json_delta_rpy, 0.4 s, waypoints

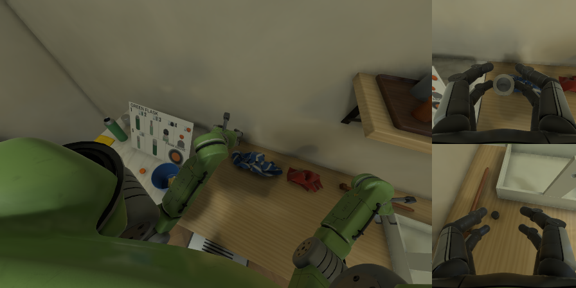R 450 -572 144, 12 -69 -71, -98 -18 0, 56, tips 18 -36 147, 18 36 146, -18 36 146, -18 -36 146. L 481 106 320, 78 1 -63, 1 -100 0, 36, tips 18 26 147, 18 -26 146, -18 -27 147, -18 27 146. Base. Camera 101 17 791, 54 21 -82, 35 -94 -1

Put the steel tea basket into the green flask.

{"right": {"position": {"x": -1.1, "y": 3.1, "z": 2.5}, "rotation": {"roll": -0.2, "pitch": -0.1, "yaw": 0.0}, "thumb": {"thumb_x": 0.0, "thumb_y": 0.2, "thumb_z": -0.8}, "index": {"index_x": 0.0, "index_y": 0.2, "index_z": 0.1}, "middle": {"middle_x": 0.0, "middle_y": 0.2, "middle_z": 0.1}, "ring": {"ring_x": 0.0, "ring_y": -0.2, "ring_z": 0.1}}, "left": {"position": {"x": -1.2, "y": 3.7, "z": 0.2}, "rotation": {"roll": -0.2, "pitch": -0.1, "yaw": 0.0}, "grip": 0.29, "thumb": {"thumb_x": 0.0, "thumb_y": 0.5, "thumb_z": 0.0}, "index": {"index_x": 0.0, "index_y": -0.3, "index_z": 0.1}, "middle": {"middle_x": 0.0, "middle_y": 10.0, "middle_z": -2.0}, "ring": {"ring_x": 0.0, "ring_y": -9.0, "ring_z": -1.0}}, "base": {"forward": -9.4, "left": 68.1, "turn_left": 1.5}}
